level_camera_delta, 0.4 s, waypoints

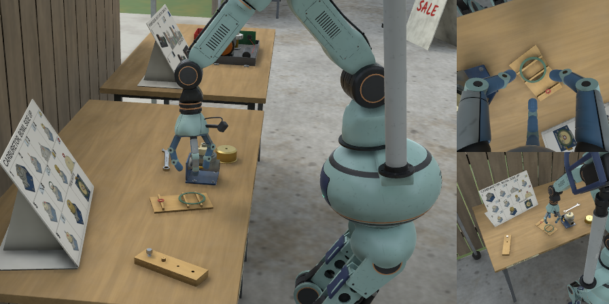R -67 749 1690, 7 99 -15, -78 -4 -63, 64, tips 0 -40 147, 35 20 146, -34 19 146. Base. Camera 852, 1 38 92, 100 -4 0

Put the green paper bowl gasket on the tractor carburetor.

R498575489517491509501t500500500i500500500m500500500 B500500500
